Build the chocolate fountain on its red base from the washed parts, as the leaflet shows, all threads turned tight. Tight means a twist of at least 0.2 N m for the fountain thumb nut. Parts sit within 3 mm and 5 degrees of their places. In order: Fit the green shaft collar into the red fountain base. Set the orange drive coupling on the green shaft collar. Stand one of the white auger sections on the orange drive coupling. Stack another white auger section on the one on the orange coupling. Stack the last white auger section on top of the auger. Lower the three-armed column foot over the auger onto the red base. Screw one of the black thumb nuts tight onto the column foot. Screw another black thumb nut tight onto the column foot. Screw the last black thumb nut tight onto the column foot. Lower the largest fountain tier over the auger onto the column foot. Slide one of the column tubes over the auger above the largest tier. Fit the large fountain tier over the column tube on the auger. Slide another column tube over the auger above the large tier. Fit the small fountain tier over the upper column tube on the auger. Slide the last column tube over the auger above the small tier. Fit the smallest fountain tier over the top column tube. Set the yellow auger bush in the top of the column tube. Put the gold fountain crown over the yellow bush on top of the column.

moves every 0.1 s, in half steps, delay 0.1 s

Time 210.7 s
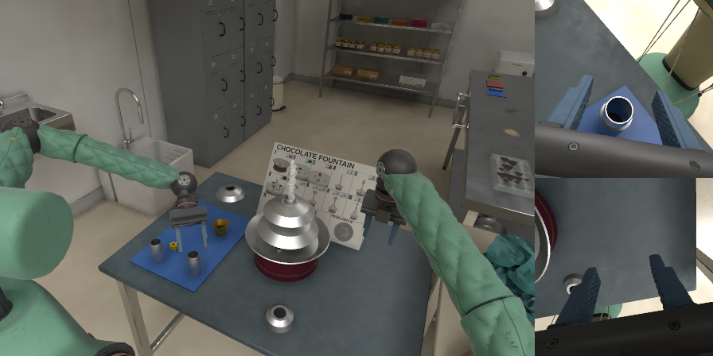C533 R579658424500600501589500455054e596633301 L451695446523558422405498470064e317623489

R496496498
hold
hold
hold
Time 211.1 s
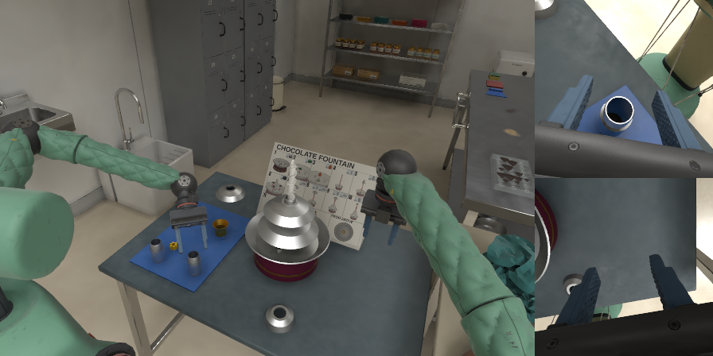C533 R579658424500600501589500455054e596633301 L450695446524558422405499470064e317624489

L496498500
R496496500
hold
hold
hold
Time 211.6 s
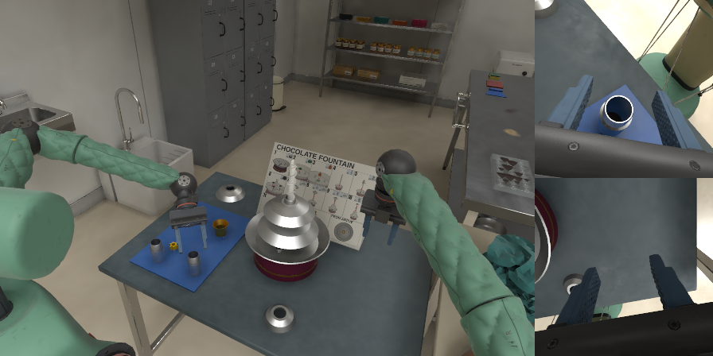C533 R579658424500600501589500455054e596633302 L450695446524558422405499470064e317624489

L496508498501498498500e505522504
L497522497e499542506
R496496498 L497544497499500497500e500558509
L496558498499500497500e511554509
